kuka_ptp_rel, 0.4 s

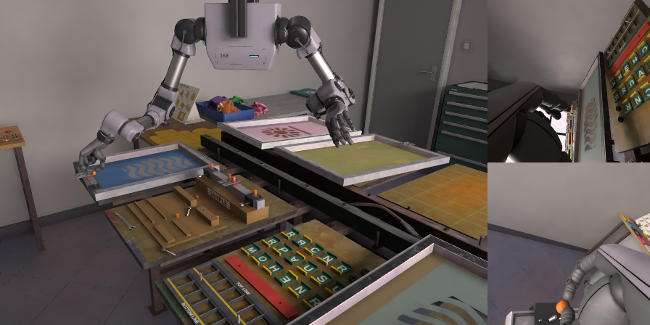R joints 0 22 92 -14 -85 81, 413 -513 101, 0 0 -100, 19 -98 0, 2, tips 15 34 108, 22 55 110, 5 45 63, -12 42 56, -28 40 51. L joints -24 35 132 -11 -52 3, 427 412 281, 42 53 -74, -90 36 -25, 96, tips 15 12 123, 26 -105 124, 5 -106 125, -16 -106 122, -40 -102 103. Torso joints 707. Base. Camera 1630 310 668, -91 -18 -36, -19 98 0

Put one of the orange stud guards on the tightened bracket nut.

R: PTP_REL {A1 0.13, A2 -0.05, A3 -0.09, A4 -0.04, A5 0.01, A6 -0.03}
R: GRIP(0.0)
L: PTP_REL {A1 0.16, A2 -0.06, A3 -0.05, A4 0.08, A5 -0.04, A6 -0.13}
SET_base({forward -52.8, left -83.4, turn_left -10.09})
